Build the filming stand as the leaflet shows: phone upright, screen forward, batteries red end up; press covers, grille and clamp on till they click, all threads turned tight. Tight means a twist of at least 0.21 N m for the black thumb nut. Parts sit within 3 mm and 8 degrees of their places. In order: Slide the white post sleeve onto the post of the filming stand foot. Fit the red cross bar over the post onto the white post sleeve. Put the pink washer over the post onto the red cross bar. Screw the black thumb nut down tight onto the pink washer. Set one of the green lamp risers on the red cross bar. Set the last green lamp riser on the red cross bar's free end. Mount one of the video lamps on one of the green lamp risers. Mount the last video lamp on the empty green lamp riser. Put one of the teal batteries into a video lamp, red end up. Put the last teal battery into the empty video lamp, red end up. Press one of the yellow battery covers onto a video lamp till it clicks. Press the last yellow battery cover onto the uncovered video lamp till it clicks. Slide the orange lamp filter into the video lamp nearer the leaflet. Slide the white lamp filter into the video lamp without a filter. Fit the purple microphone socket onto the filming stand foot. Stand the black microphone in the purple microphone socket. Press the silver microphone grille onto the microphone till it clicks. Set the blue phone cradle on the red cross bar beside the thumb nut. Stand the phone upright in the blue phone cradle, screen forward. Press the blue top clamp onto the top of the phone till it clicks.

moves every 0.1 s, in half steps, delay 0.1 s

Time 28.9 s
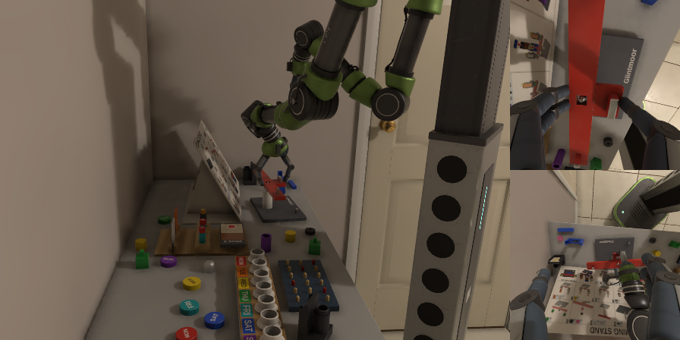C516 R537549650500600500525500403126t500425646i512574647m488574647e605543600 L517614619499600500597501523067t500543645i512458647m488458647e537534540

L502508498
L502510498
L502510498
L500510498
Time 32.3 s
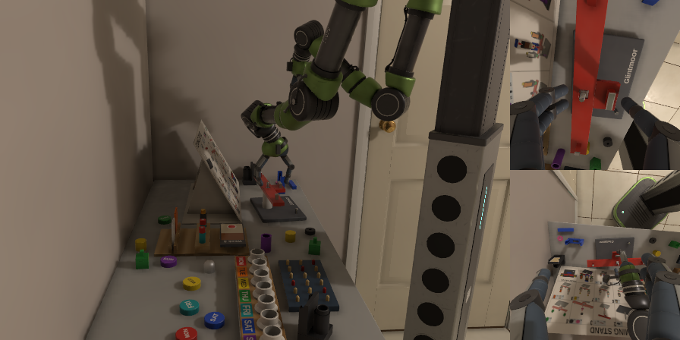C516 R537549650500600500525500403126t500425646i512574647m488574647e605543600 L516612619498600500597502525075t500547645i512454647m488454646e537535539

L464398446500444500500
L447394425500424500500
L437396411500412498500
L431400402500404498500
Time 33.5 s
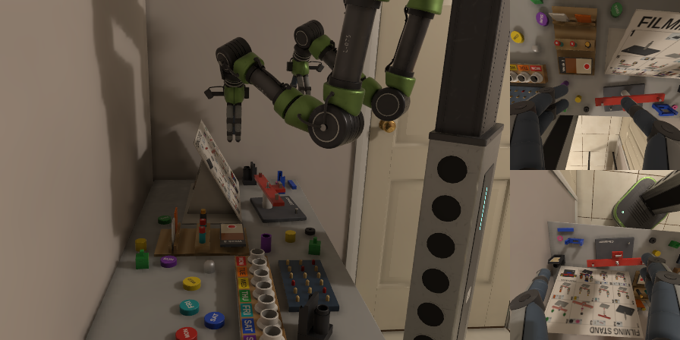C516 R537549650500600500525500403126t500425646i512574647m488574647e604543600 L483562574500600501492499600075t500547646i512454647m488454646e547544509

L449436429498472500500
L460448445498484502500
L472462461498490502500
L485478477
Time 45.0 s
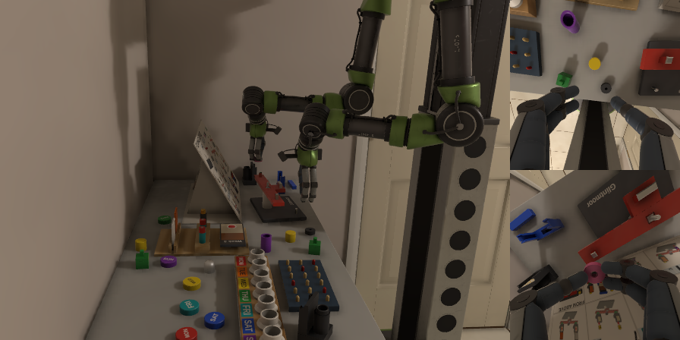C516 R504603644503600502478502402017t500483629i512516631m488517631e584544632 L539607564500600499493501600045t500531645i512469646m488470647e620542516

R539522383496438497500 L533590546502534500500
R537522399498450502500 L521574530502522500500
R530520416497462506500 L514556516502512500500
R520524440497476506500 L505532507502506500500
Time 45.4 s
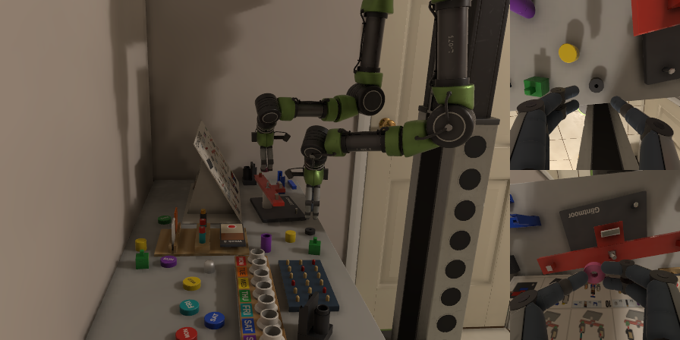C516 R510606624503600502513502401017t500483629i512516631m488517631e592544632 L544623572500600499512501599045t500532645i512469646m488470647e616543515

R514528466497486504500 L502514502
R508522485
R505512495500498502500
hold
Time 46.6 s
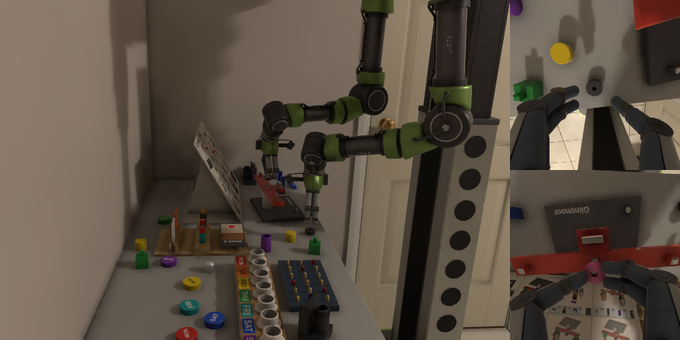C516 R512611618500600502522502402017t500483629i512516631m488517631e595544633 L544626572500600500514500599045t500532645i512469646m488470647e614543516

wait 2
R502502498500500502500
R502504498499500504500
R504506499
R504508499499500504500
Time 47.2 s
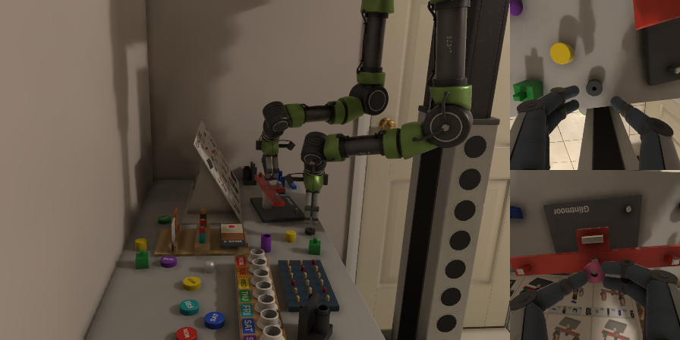C516 R512611618499600502521502402017t500483629i512516631m488517631e595544633 L544626572500600500514500599045t500532645i512469646m488470647e614543516

R504510499
R502512500t500506497i500497499
R502512500
R500512500
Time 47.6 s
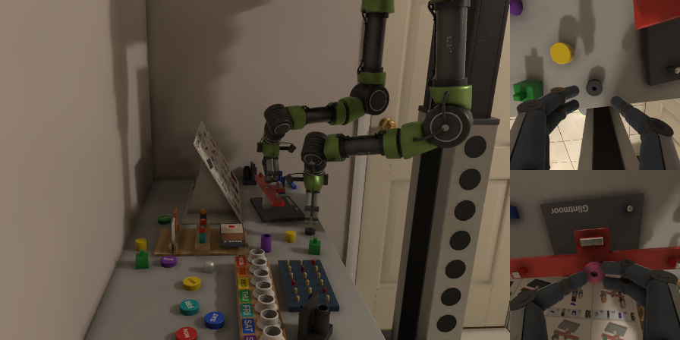C516 R513613618497600502521502402017t500483629i512516631m488517631e596544634 L544626572500600500514500599045t500531645i512469646m488470647e614543516

R502512500
R502512500
R502512500
R502512500
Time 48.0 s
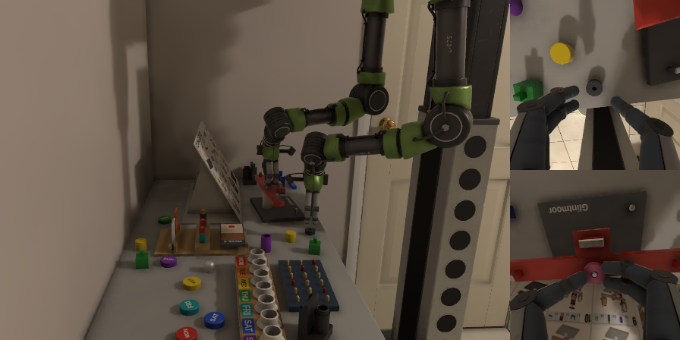C516 R512616618497600501521502402017t500483629i512516631m488517631e595544634 L544626572500600500514500599045t500531645i512469646m488470647e614543516

R502512500
R502512500
R502508498
hold
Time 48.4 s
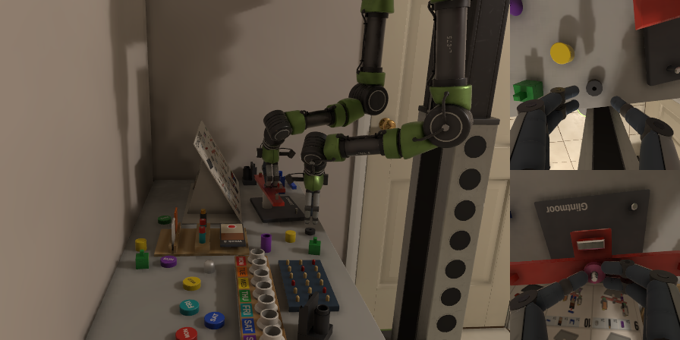C516 R512618618497600501521502402017t500483629i512516631m488517631e595544633 L544626572500600500514500599045t500531645i512469646m488470647e614543516

hold
R502502500
hold
L502502500
L502508500
L500518500
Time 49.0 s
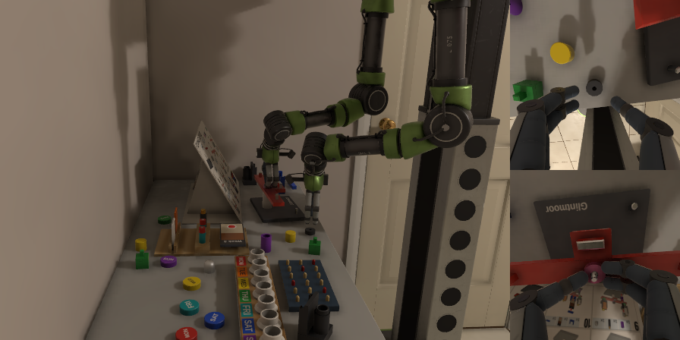C516 R512618618497600502521502402017t500483629i512516631m488517631e595544633 L544626572500600500514500599045t500531645i512469646m488470647e614543516

L498528498
L498536498
L498538498
L500538500
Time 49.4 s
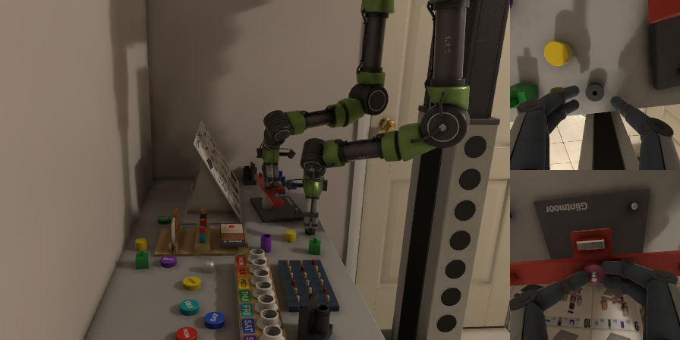C516 R512618618497600502521502402017t500483629i512516631m488517631e595544633 L544631572500600500514500599045t500532645i512469646m488470647e613544517

L500532500
L502524500
hold
L500506500
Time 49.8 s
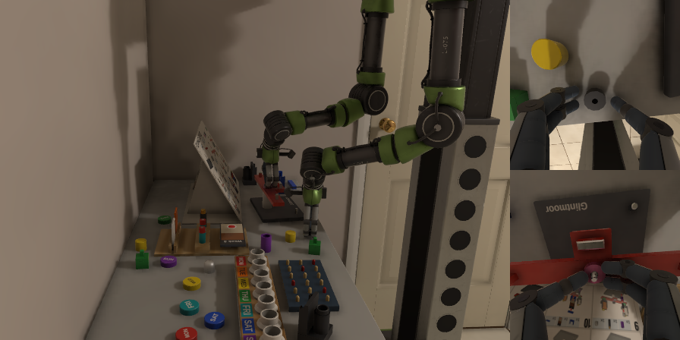C516 R512618618497600502521502402017t500483629i512516631m488517631e595544633 L544637572500600500514500599045t500531645i512469646m488470647e610544518

hold
hold
L502498498
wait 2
R502500500
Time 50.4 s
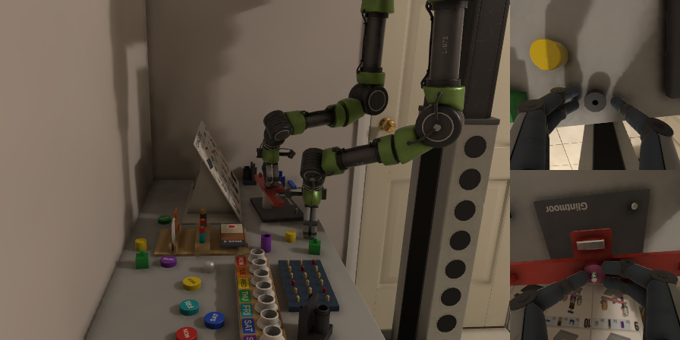C516 R512618618497600502521502402017t500483629i512516631m488517631e595544633 L544637572500600500514500599045t500531645i512469646m488470647e610544518

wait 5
Rm500494497
hold
Rt500505498 Lt500499500i500501500m500501500
Rt500502499i500499500m500497499 Lt500495500i500505500m500505500
Rt500499500i500501500m500501500
Rt500498500i500502500m500502500 Lt500495500i500505500m500505500
Rt500497500i500503500m500503500 Lt500495500i500505500m500505500
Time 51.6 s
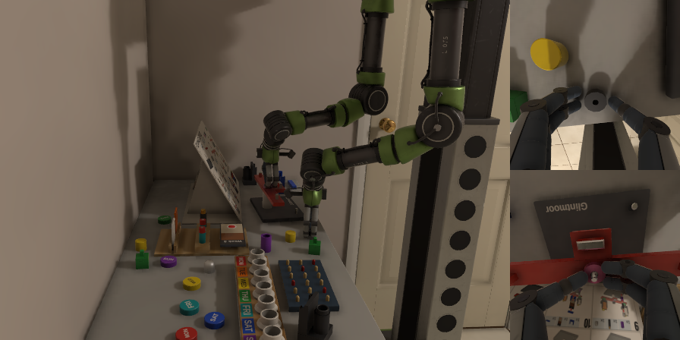C516 R512618618497600502521502402017t500483629i512517631m488518631e595544633 L544637572500600500514500599037t500527645i512473646m488474647e610544518

R502498500t500495500i500505500m500505500 Lt500495500i500505500m500505500
Rt500491500i500509500m500509500 Lt500495500i500505500m500505500
Rt500488501i500512500m500511500 Lt500495500i500505500m500505500
Lt500501500i500505500m500501500
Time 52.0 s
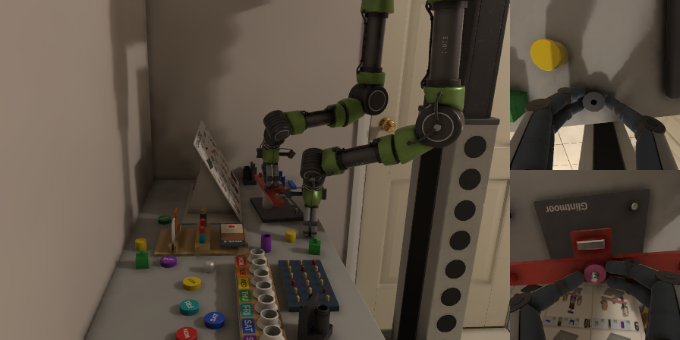C516 R512618618497600501521502402031t500475629i512524631m488524631e595544633 L544637572500600500514500599026t500522646i512478647m488479647e610544518

Lt500496499i500503499m500504499
Rt500498500 L502500500t500487495i500508497m500510496
Lt500479491i500513495m500515494
Lt500479491i500515494m500516494
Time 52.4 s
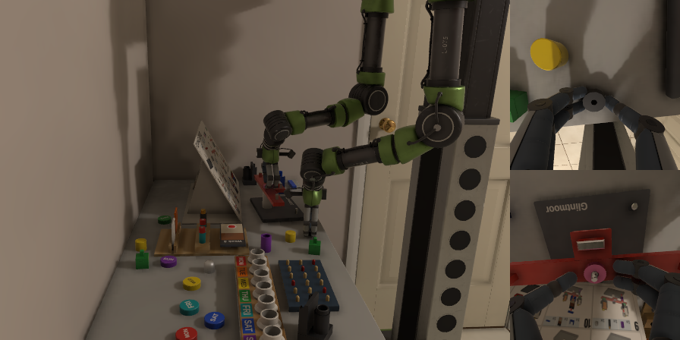C516 R512618618497600501521502402046t500468630i512531631m488531631e595544633 L544637572500600500514500599023t500521645i512480646m488480646e610544518

R502490500 L502490500
R502476500 L500476500500498500500i500516494
R503454507 L497456508500496500500m500516494
R503432517 L491438517500492500500
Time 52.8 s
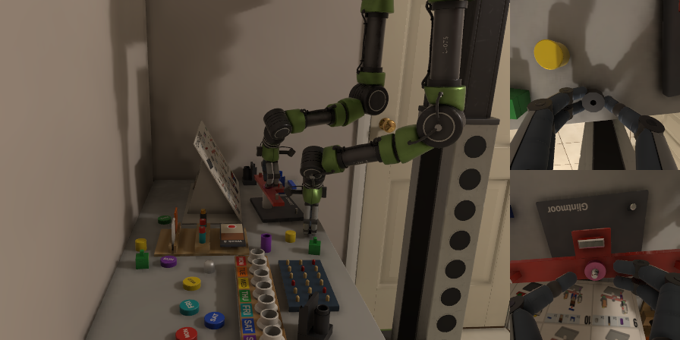C516 R512616618497600501522502402046t500468630i512531631m488531631e595544634 L544635572500600500514500599022t500519644i512480646m488480646e611544518

R504412535500496500500 L480424533500486500500
R505398556500494500500 L465416553500478500500
R506390578500492498500 L449416575498468500500
R507386594500492498500 L439420591498460500500
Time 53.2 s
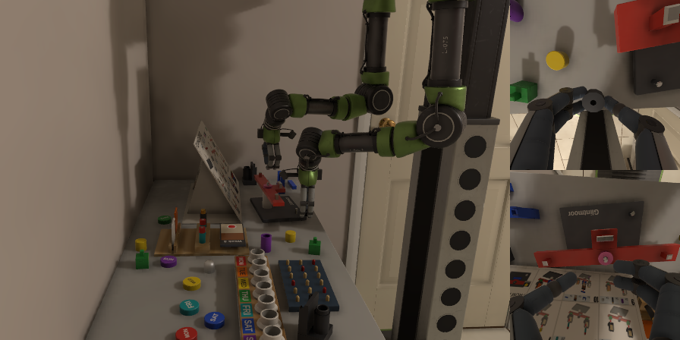C516 R513600625497600501524502403046t500468630i512531631m488531631e599544635 L539622578500600500504500600022t500519644i512480646m488480646e611544517

R507388607500492498500 L430428604498456500500
R508390611500492498500 L426434609500452500500
R510392615500492498500 L425446611500452500500
R510392615500490498500 L428456608500452500500
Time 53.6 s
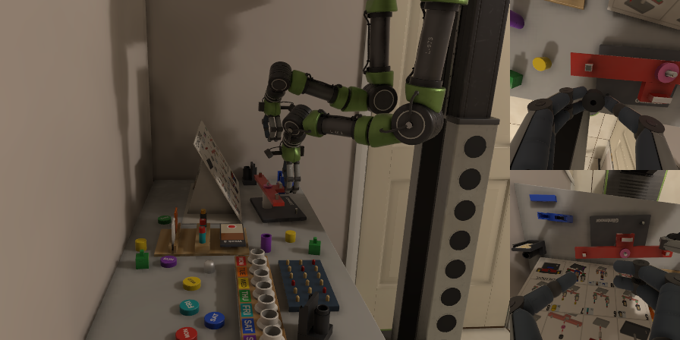C516 R514580643499600500529500404046t500468630i512531631m488531631e603544634 L527609596501600498477502597022t500519644i512480646m488480646e599544525

R510394613500492498500 L436470597500458500500
R509398609500494498500 L444484584500462500500
R509408597502496498500 L457500564500470502500
R507420582502496498500 L471512544500480502500
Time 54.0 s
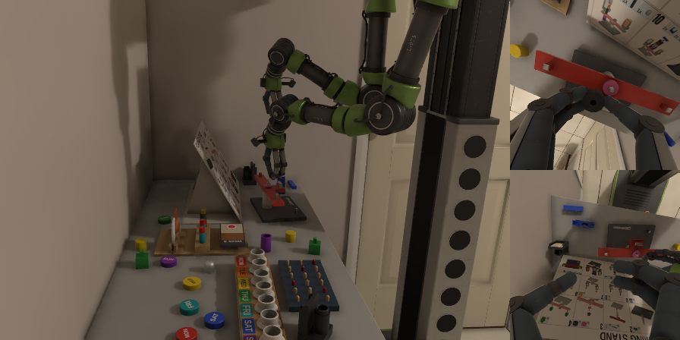C516 R515562663500600499533499406046t500468630i512531631m488531631e598544631 L515605613502600498453503588022t500519644i512480646m488480646e586542538

R508434562 L484516524500488502500
R507448546
R506464527
hold
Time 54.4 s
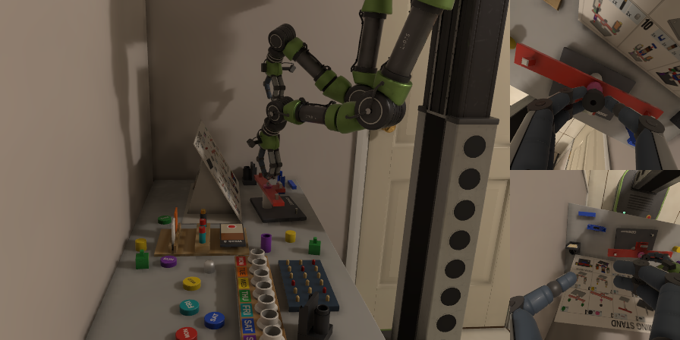C516 R516551674500600499534499406046t500468630i512531631m488531631e589544633 L512607618501600498447503585022t500519644i512480646m488480646e581540544

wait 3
Lt500482493m500517494
hold
R503498496
L503498496
hold
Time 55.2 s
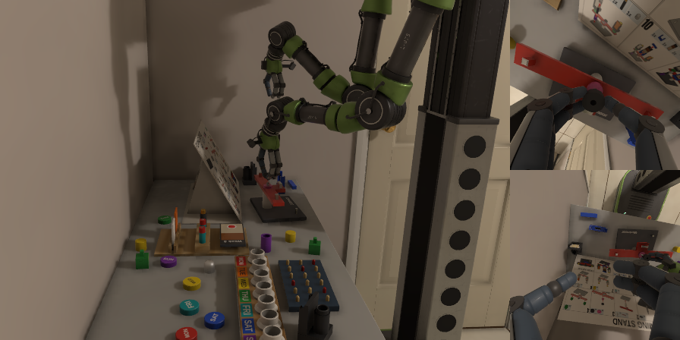C516 R516550675501600500534500406046t500468630i512531631m488531631e588544634 L512607618501600498447502585022t500519644i512480646m488480646e581540543

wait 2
L502500498
L502502500
L502504500
L502506502
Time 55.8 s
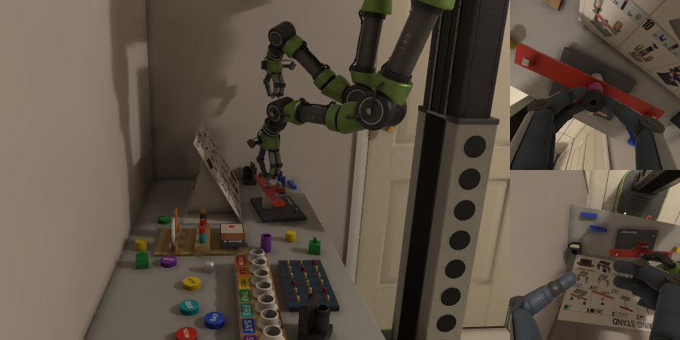C516 R516550675501600500534500406046t500468630i512531631m488531631e588544634 L512608618501600498447503585022t500519644i512480646m488480646e581540543

L502508500
L502508500
L502510498
L502510498
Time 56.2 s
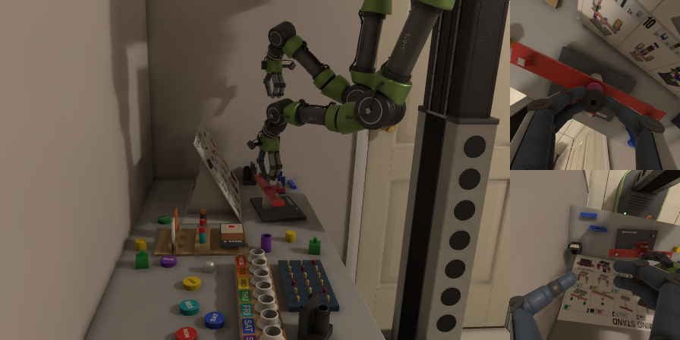C516 R516550675501600500534500406046t500468630i512531631m488531631e588544634 L512609618501600498447503585022t500519644i512480646m488480646e581539544

L502510498
L502508498
L502510498
L500510498
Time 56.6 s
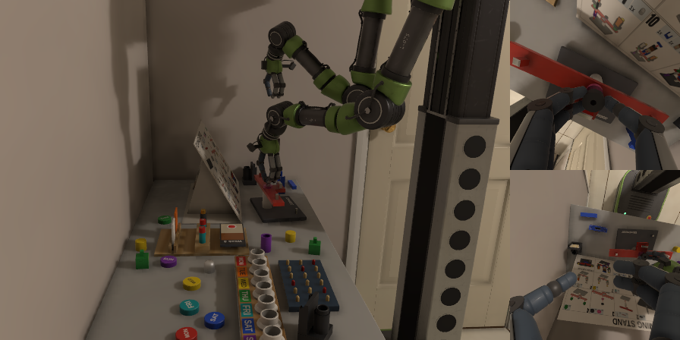C516 R516550675501600500534500406046t500468630i512531631m488531631e588544634 L512611618501600498447503585022t500519644i512480646m488480646e581539544

L502510498
L502510498
L502510498
L502498498
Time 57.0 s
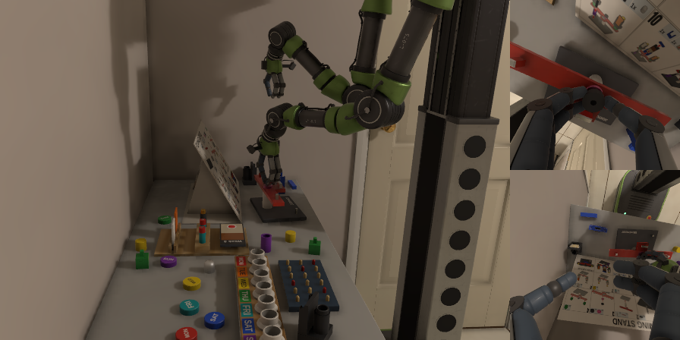C516 R516550675500600500534500406046t500468630i512531631m488531631e588544634 L512612618501600498447502585022t500519644i512481646m488481646e580539544

hold
hold
hold
hold
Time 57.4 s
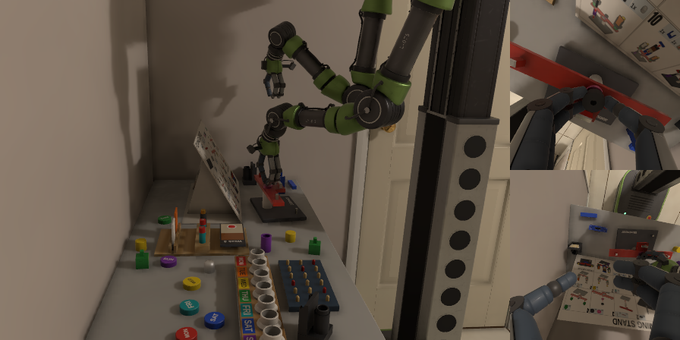C516 R516550675501600500534500406046t500468630i512531631m488531631e588544634 L512612618501600498447503585022t500520644i512481646m488481646e580539544

hold
L502500498500530500500
L504498499498562500500t500484494m500514495
L504498499498596500500t500485495i500514494m500513495
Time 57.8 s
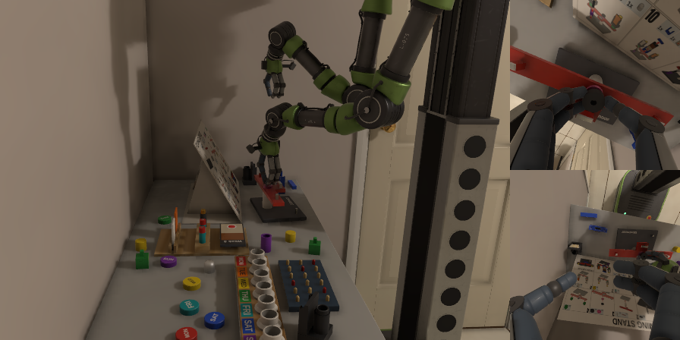C516 R516550675500600500534500406046t500468630i512531631m488531631e588544634 L512612618501600497455503589022t500520644i512481646m488481646e580539544

L504498499498618500500t500486496i500513495m500513496
L505496497498632500500m500512496
L505496497498638500500t500486496i500512496
L505496497498640500500m500510497
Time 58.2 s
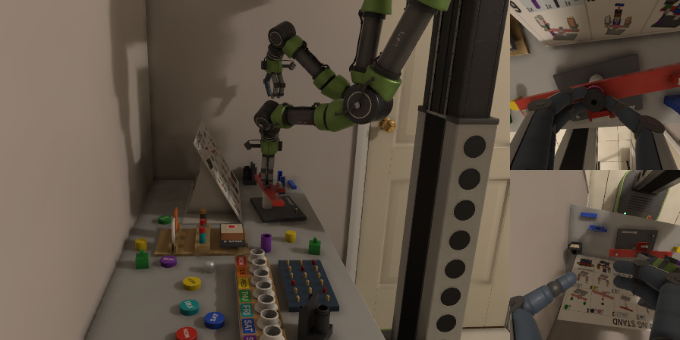C516 R516550675501600500534500406046t500468630i512531631m488531631e588544634 L512612618498600495523505597022t500521645i512481646m488482646e574537547

L505496497498642500500
L505494497498642502500
L505494497498642502500
L503494494498640502500
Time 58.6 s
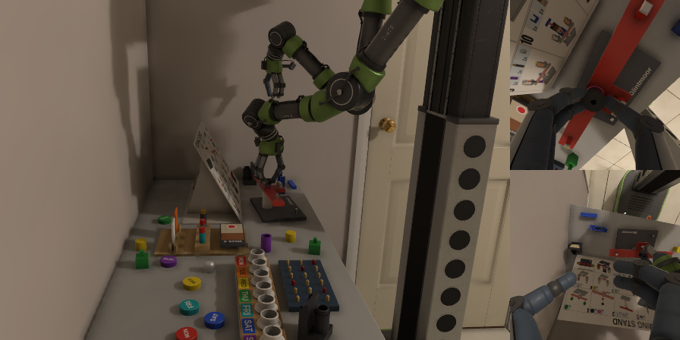C516 R516550675501600500534500406046t500468630i512531631m488531631e588544634 L513612618494600498589507545022t500520645i512480646m488481646e564529556

L503494494498640502500
L503494494498640500500
L501494496498640500500
L501494496498640500500t500488496m500512496
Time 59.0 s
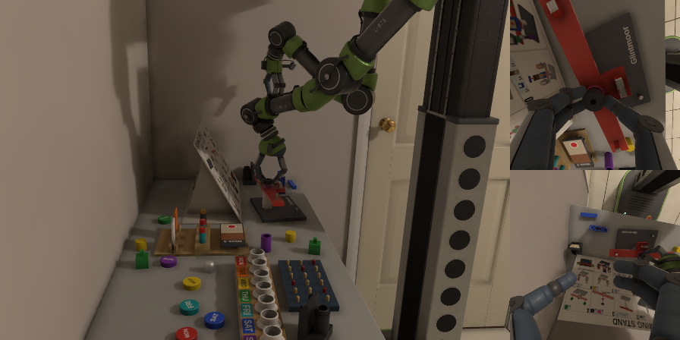C516 R516550675501600500534500406046t500468630i512531631m488531631e588544634 L513612618493600503592508463022t500520645i512480646m488481647e557521566

L501494496500640500500
L500494498500640500500
L500496498500640500500
L500496498500640502500
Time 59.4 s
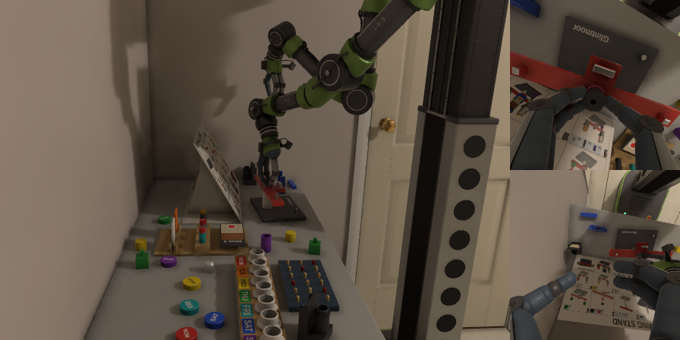C516 R516550675501600500534500406046t500468630i512531631m488531631e588544634 L512612617498600507533507406022t500520645i512480646m488481647e559519571

L500496498500640502500
L500496500500642502500
L500496500500642502500
L502496500500642502500
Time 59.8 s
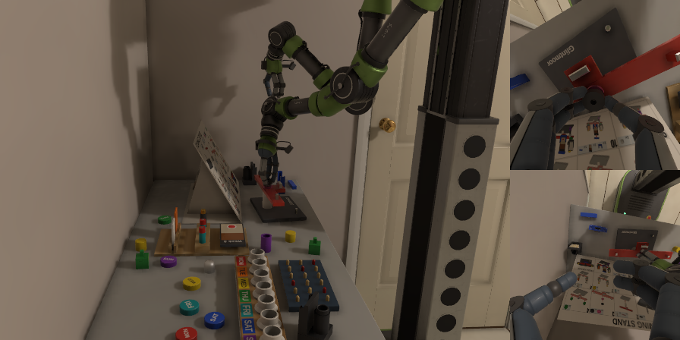C516 R516550675501600500534500406046t500468630i512531631m488531631e588544634 L512612617504600506451507413022t500520645i512480646m488481647e568527566

L502496500502640500500
L504496501502640500500
L504496501502640500500
L504496501502632500500
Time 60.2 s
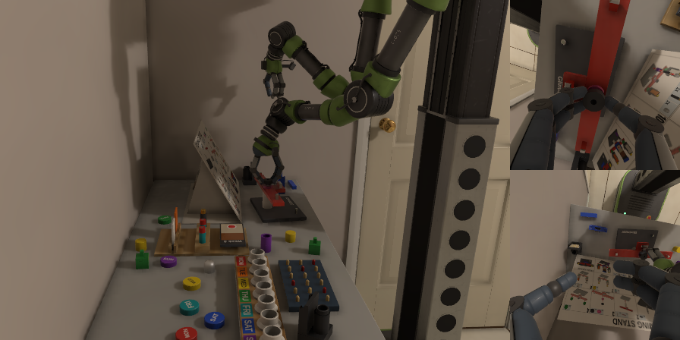C516 R516550675501600500534500406046t500468630i512531631m488531631e588544634 L512612618508600500402508480022t500520645i512481646m488481647e576534556

L504496501504620501500
L502496500504594501500
L502496498504568501500
L502496498502546500500
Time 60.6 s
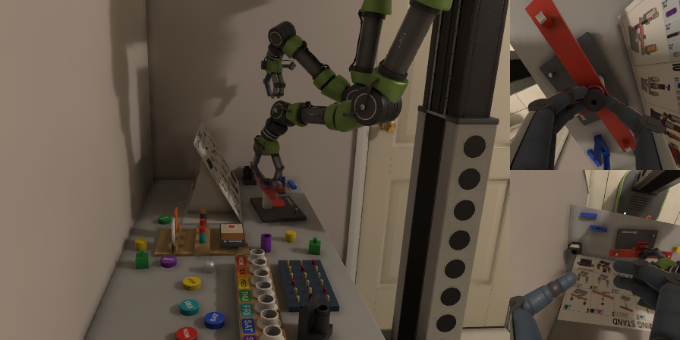C516 R516550675501600500534500406046t500468630i512531631m488531631e588544634 L512612618506600496412507546022t500521645i512481646m488481647e580538549

L502496498502532500500
L502496498502520498500
hold
hold
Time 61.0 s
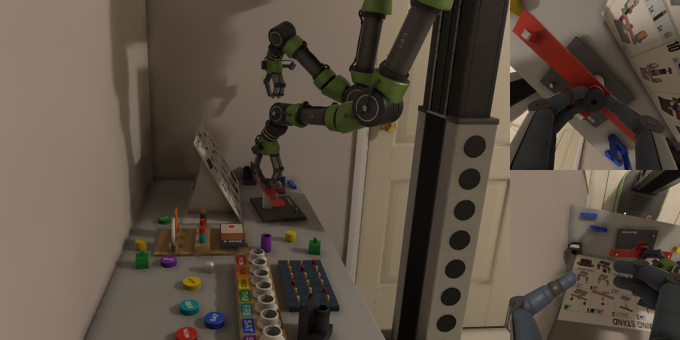C516 R516550675501600500534500406046t500468630i512531631m488531631e588544634 L512612618504600495422507562022t500521645i512481646m488481647e580538547

hold
hold
L502498498500500500500
hold
hold
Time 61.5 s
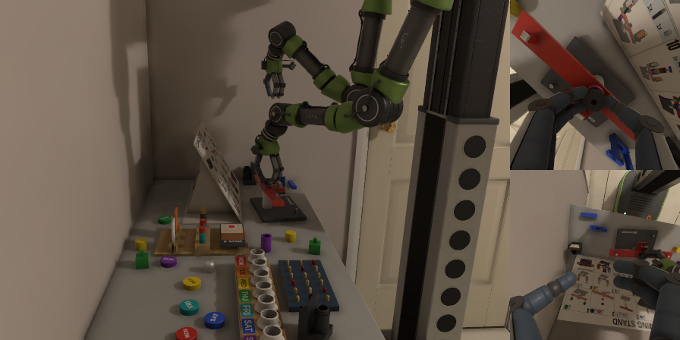C516 R516550675500600500534500406046t500468630i512531631m488531631e588544634 L512612618504600495423507563022t500521645i512481646m488481647e580538547

hold
L502498498500500500500
hold
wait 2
L502496498502492498500t500491497i500508497m500508497
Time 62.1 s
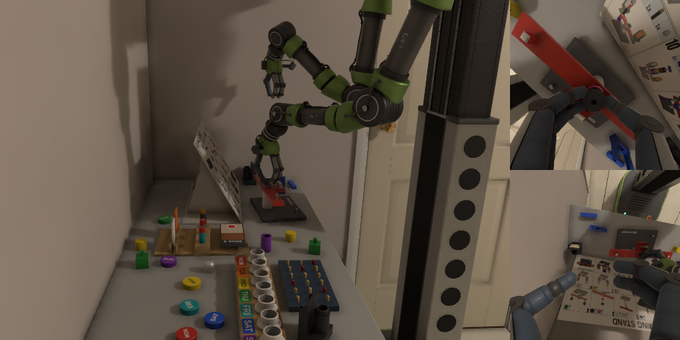C516 R516550675501600500534500406046t500468630i512531631m488531631e588544634 L512612618504600494423506564022t500521645i512481646m488481647e580538547

L502494498503482496500t500497499i500502499m500502499
L503492496503458496500t500501500i500499500m500499500
L503492496502432498500t500502500i500498500m500498500
L503492496502404500500t500503500i500497500m500497500
